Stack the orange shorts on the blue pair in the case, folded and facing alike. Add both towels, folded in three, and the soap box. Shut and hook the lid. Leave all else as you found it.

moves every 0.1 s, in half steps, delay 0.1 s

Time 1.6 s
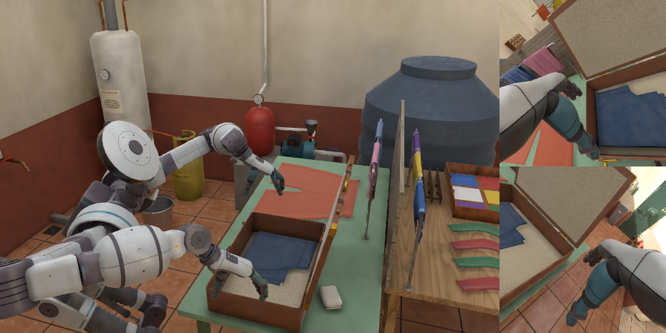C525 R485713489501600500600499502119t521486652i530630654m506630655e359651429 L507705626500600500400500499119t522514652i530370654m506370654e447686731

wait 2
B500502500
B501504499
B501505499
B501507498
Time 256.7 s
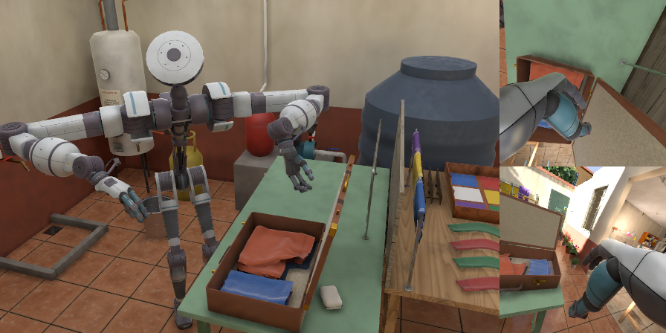C525 R393687561546588486557459428099t521498653i530618655m506618655e253645643 L553690619549531419516405473036t521470653i529414654m506414655e579643750

hold
hold
hold
B501498501
B501496503
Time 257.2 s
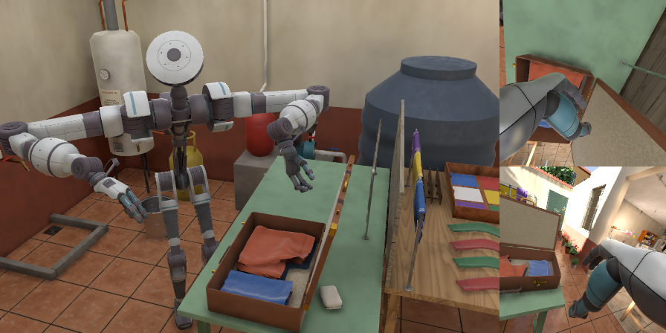C525 R393687561546588487556459428099t521498653i530618655m506618655e253645644 L553690619550531419516405474036t521470653i529414654m506414655e579643751

B502494505
B503492506
B504489508
B504487509
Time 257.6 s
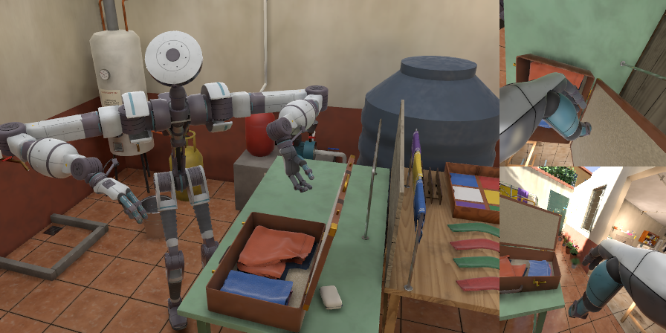C525 R393687559546588487557459429099t521498653i530618655m506618655e252645640 L553690619551531420517405474036t521470653i529414654m506414655e577643751

B505485511
B506484512
B506482514
B507480515
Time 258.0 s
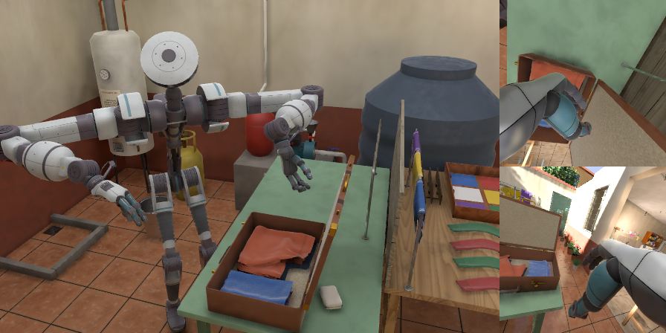C525 R393687555547588489559459430099t521498653i530618655m506618655e250645632 L551690620554531421518405475036t521470653i529414654m506414655e571643752

B508478517
B508476518
B509474519
B510472520
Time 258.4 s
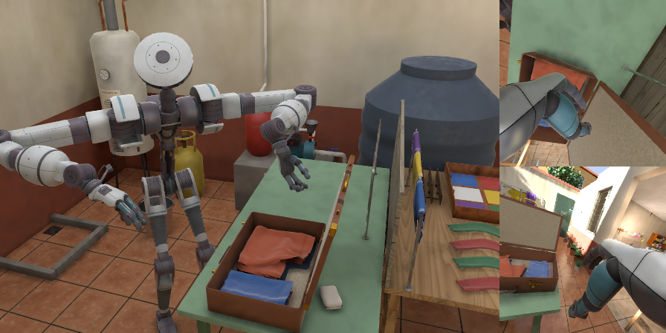C525 R394687549547588491562459433099t521498653i530618655m506618655e247645618 L548690621557531424519405476036t521470653i529414654m506414655e562643754

B510471522
B511470523
B511468524
B512467525
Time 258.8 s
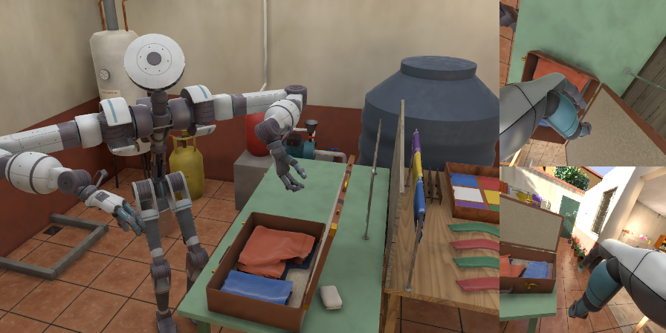C525 R395687540548588494566459437099t521498653i530618655m506618655e244645600 L545690622562531428520405477036t521470653i529414654m506414655e551643756

B512466526
B513464527
B513463528
B514462529
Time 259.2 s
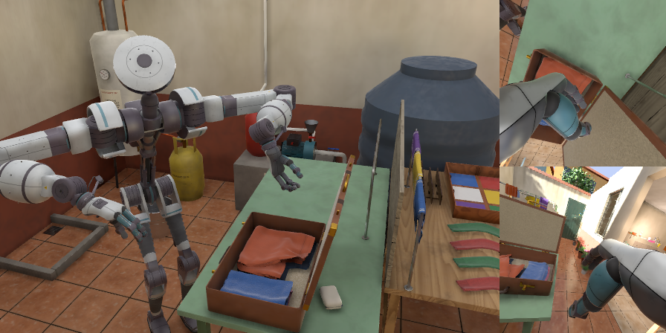C525 R398687530548588497571459442099t521498653i530618655m506618655e242645579 L540690623567531433522405479036t521470653i529414654m506414655e536643756

B514461529
B515461529
B515460530
B515459531
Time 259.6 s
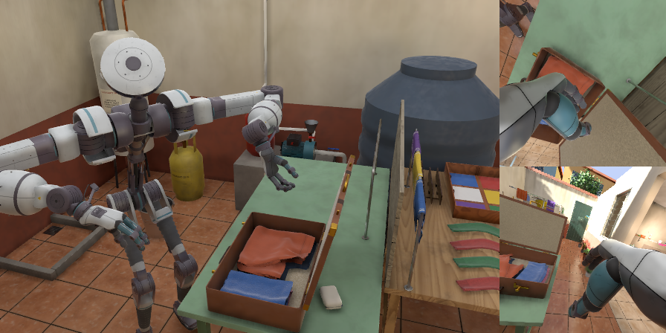C525 R402687517548588502576459449099t521498653i530618655m506618655e243645548 L535690623573531439524405481036t521470653i529414654m506414655e516643756

B515459532
B515459531
B515458531
B515457532
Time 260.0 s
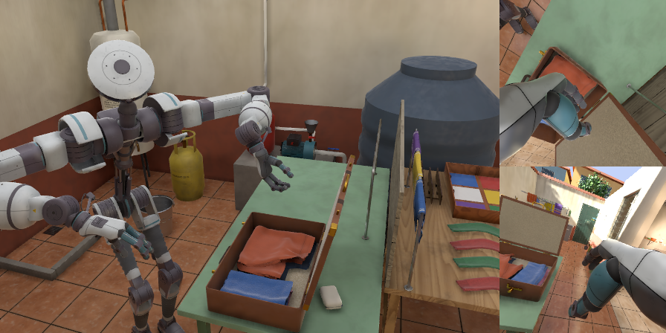C525 R406687507548588506580459456099t521498653i530618655m506618655e245645528 L531690623578531445525405483036t521470653i529414654m506414655e503643754

B515457532
B516458532
B516458532
B515458532
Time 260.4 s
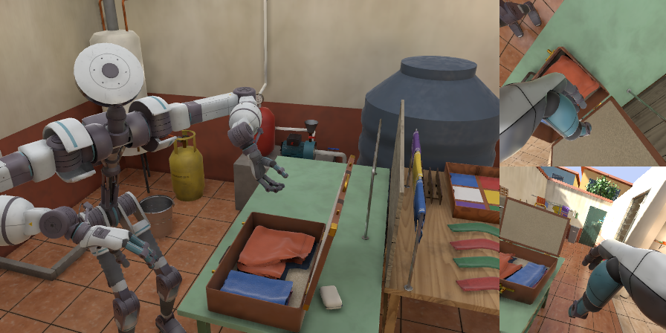C525 R412687495547588510584459463099t521498653i530618655m506618655e249645502 L525690623583531453527405485036t521470653i529414654m506414655e486643751

B515459531
B515459531
B515460530
B514460530
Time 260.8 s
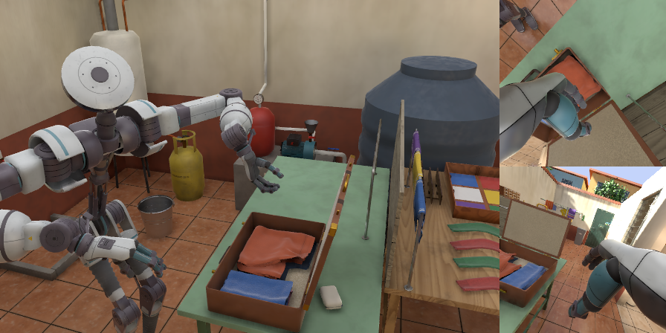C525 R419687485546588514587459471099t521498653i530618655m506618655e256645476 L520690622587531461528405488036t521470653i529414654m506414655e469643746

B514461529
B514462529
B514463528
B513464527
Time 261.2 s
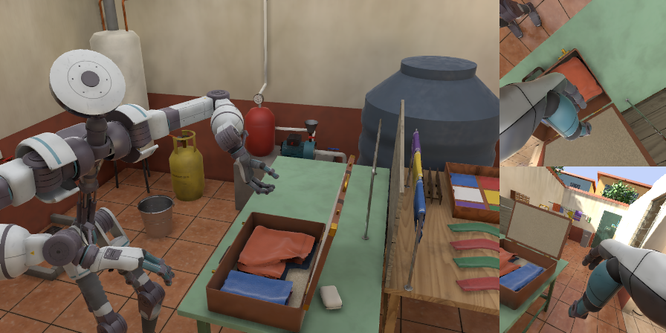C525 R426687475545588518589459479099t521498653i530618655m506618655e265645453 L515690620590531468529405490036t521470653i529414654m506414655e454643740

B512465526
B512466526
B512467525
B511469523
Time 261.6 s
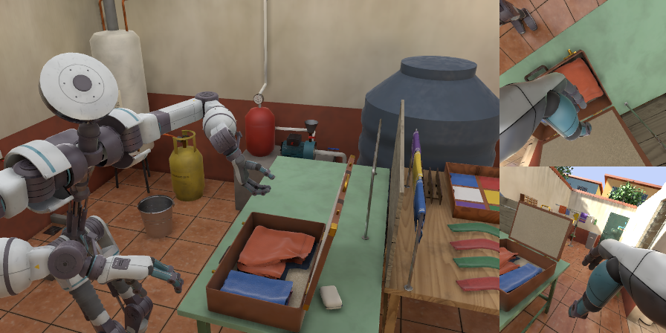C525 R434687467543588522590459486099t521498653i530618655m506618655e277645428 L511690619592531476530405492036t521470653i529414654m506414655e438643732

B510471522
B510472521
B509473520
B509475518
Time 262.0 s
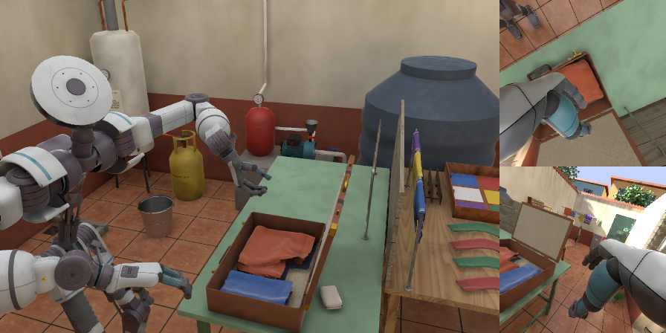C525 R440687461541588525591459491099t521498653i530618655m506618655e284645416 L508690618593531481530405494036t521470653i529414654m506414655e430643727

B508477517
B507479516
B506481515
B506483513
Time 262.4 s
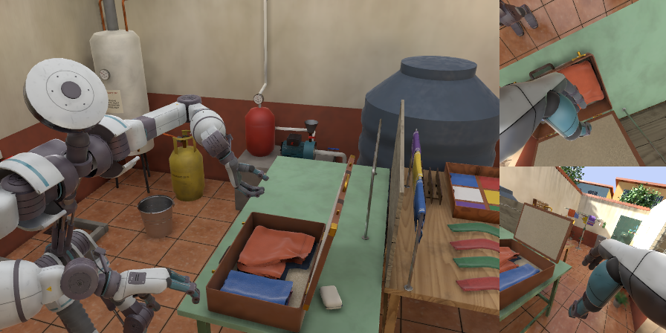C525 R446687456540588527591459496099t521498653i530618655m506618655e293645401 L505690616594531486530405496036t521470653i529414654m506414655e420643720

B506485511
B505487510
B504489509
B503491507
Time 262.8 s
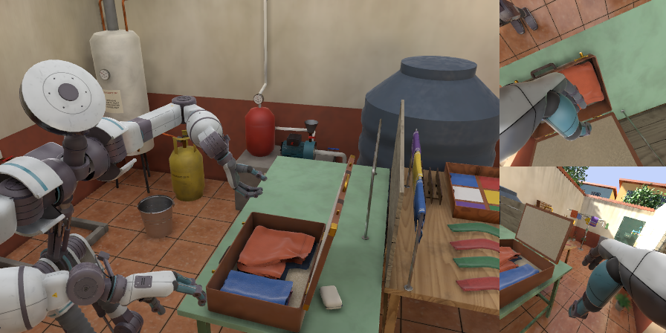C525 R450687454539588528591459499099t521498653i530618655m506618655e299645394 L503690615595531490531405497036t521470653i529414654m506414655e416643717

B502493505
B501495503
B501497502
hold
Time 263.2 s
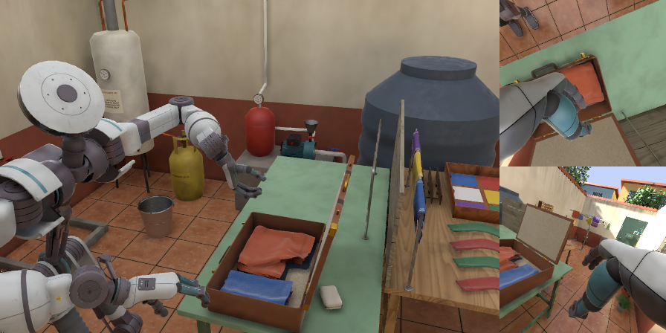C525 R451687453539588529591459501099t521498653i530618655m506618655e300645392 L503690615595531491531405497036t521470653i529414654m506414655e414643716

B501498502
B501496503
B502493506
B503491508
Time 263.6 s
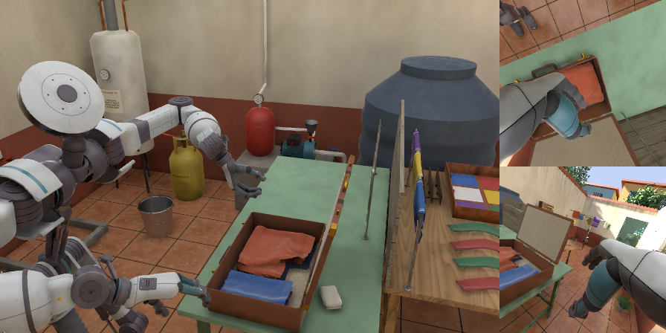C525 R452687453539588529591459501099t521498653i530618655m506618655e301645391 L502690615595531491531405498036t521470653i529414654m506414655e413643715

B504488510
B504486511
L502500499 B505484513
B506482515
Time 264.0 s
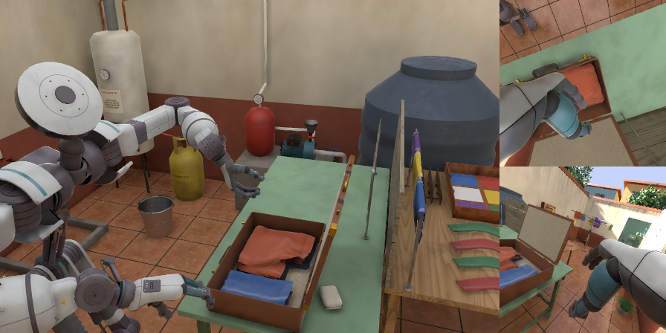C525 R455687451538588530591459504099t521498653i530618655m506618655e306645385 L501690615595531494531405498036t521470653i529414654m506414655e409643713

B507480517
B507477519
B508475520
B509473522
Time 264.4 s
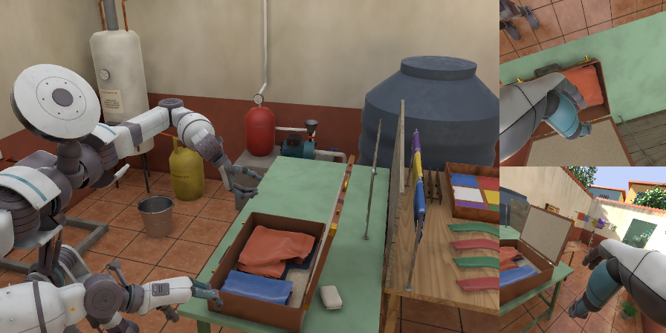C525 R461687448536588532591459509099t521498653i530618655m506618655e317645372 L498690614595531499531405500036t521470653i529414654m506414655e400643706

B509472524
B510470525
B511469526
B511467527
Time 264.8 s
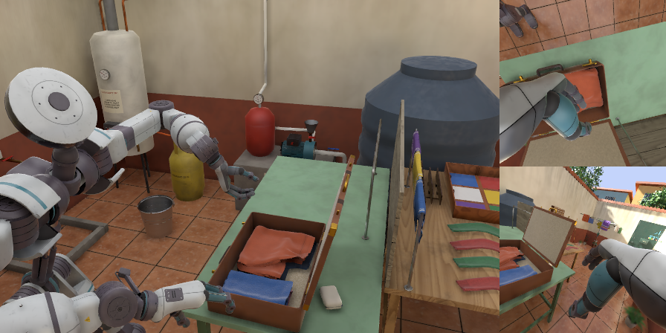C525 R468687445534588534590459514099t521498653i530618655m506618655e328645363 L495690613595531505531405502036t521470653i529414654m506414655e393643700

B511466529
B512464530
B513463531
B513462532
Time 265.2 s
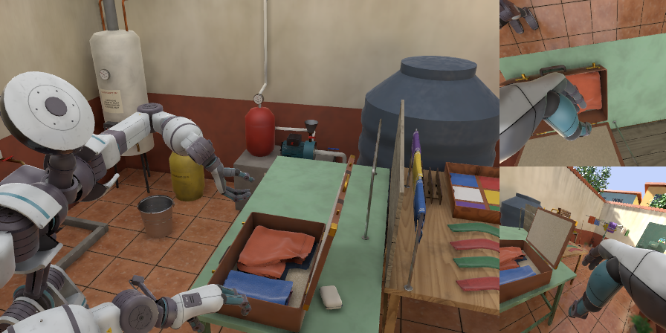C525 R477687442531588537589459522099t521498653i530618655m506618655e345645348 L491690612594531513530405504036t521470653i529414654m506414655e382643690

B513461533
B514460534
B514459534
B514459534
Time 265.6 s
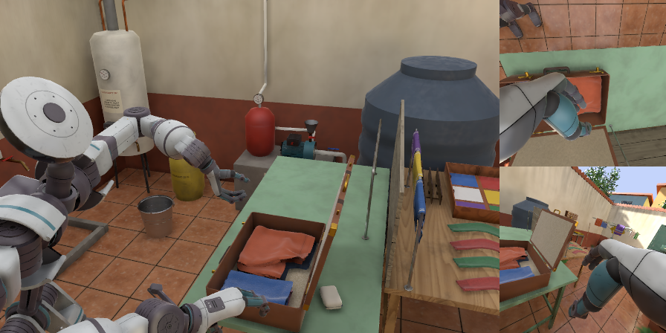C525 R489687439528588539586459530099t521498653i530618655m506618655e366645333 L486690610593531521530405507036t521470653i529414654m506414655e370643677

B514459534
B514458535
B514458535
B514458535
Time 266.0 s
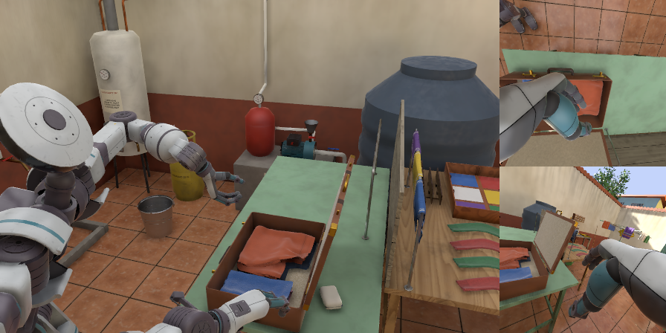C525 R501687438524588542583459538099t521498653i530618655m506618655e389645320 L481690607590531531529405510036t521470653i529414654m506414655e359643662

B515459535
B515459535
B514459535
B513459534
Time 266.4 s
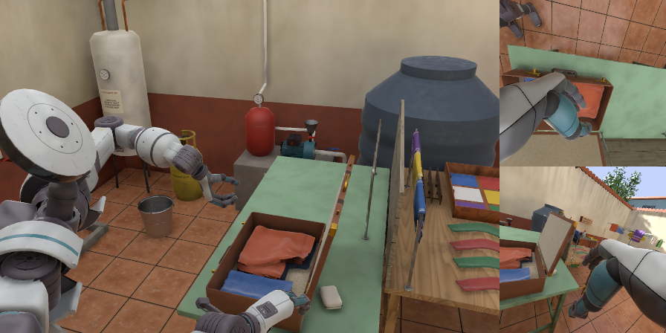C525 R514687437519588544579459547099t521498653i530618655m506618655e414645309 L477690604587531540528405513036t521470653i529414654m506414655e350643646

B513460533
B513461532
B513462532
B513463531
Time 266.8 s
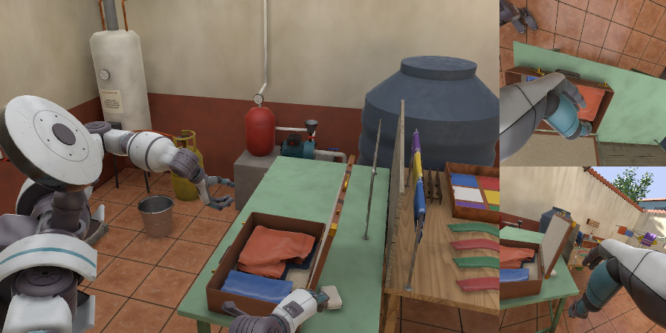C525 R526687438515588546574459554099t521498653i530618655m506618655e439645301 L473690600582531548526405516036t521470653i529414654m506414655e342643630

R501500502 B513464530
B512466529
B511467528
B510469526
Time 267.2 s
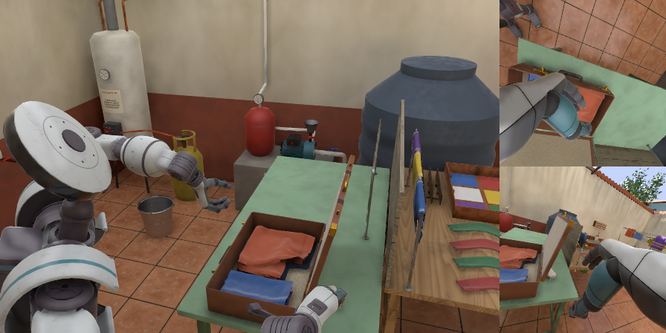C525 R537687440511588547569459560099t521498653i530618655m506618655e463645296 L470690597578531555525405518036t521470653i529414654m506414655e337643615

B510470524
B509472523
B508474522
B508476521
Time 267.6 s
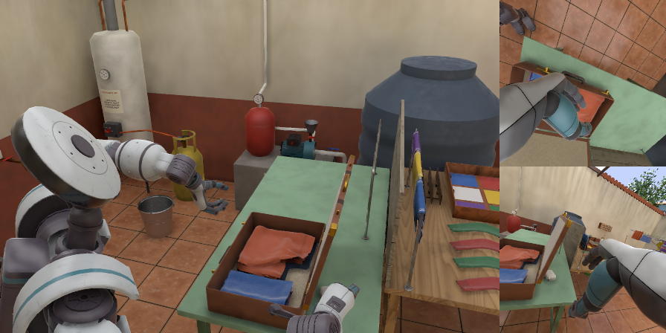C525 R546687442507588548564459565099t521498653i530618655m506618655e482645293 L467690594574531560524405520036t521470653i529414654m506414655e334643602

B507478519
B507480517
B506482515
B505484513
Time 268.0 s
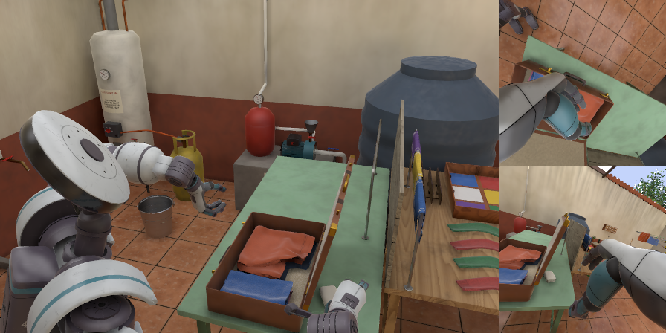C525 R552687445504588548560459569099t521498653i530618655m506618655e497645292 L465690591570531564522405521036t521470653i529414654m506414655e331643593

B504486511
B504488509
B503491507
B502494505
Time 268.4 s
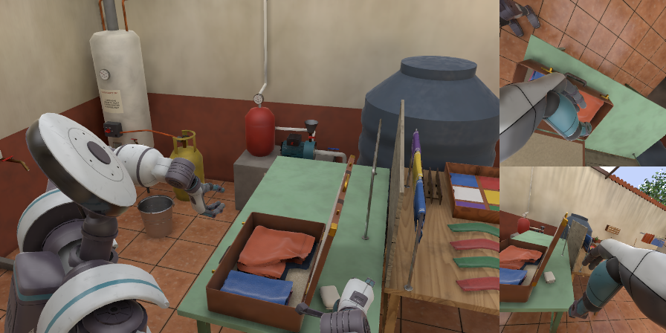C525 R556687446503588548558459571099t521498653i530618655m506618655e506645291 L465690590568531567522405522036t521470653i529414654m506414655e331643586

B501496504
hold
hold
hold
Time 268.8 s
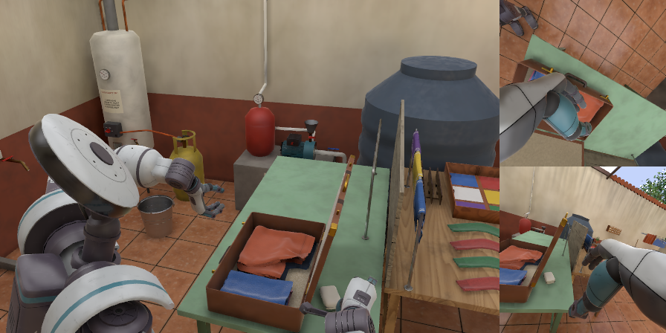C525 R558687447502588548557459571099t521498653i530618655m506618655e509645291 L464690589567531568521405522036t521470653i529414654m506414655e330643584

hold
hold
R504510512498496501500t500498500i500502500m500502500
R508520523498492501500t500494500i500506500m500506500
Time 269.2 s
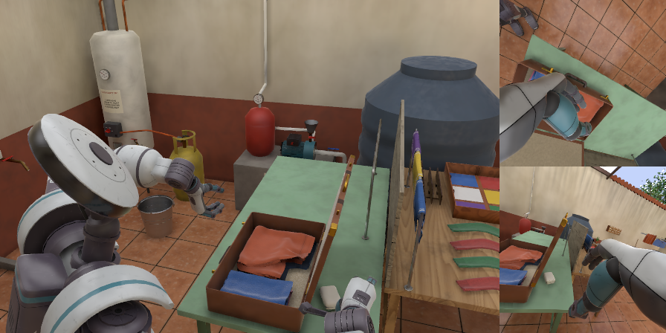C525 R557687447502588548557459571099t521498653i530618655m506618655e509645291 L464690589567531568521405522036t521470653i529414654m506414655e330643584

R514532540496488502500t500491500i500505501m500509500
R518540552495484503500i500507500
R517548563493480504500
R519552567493480504500
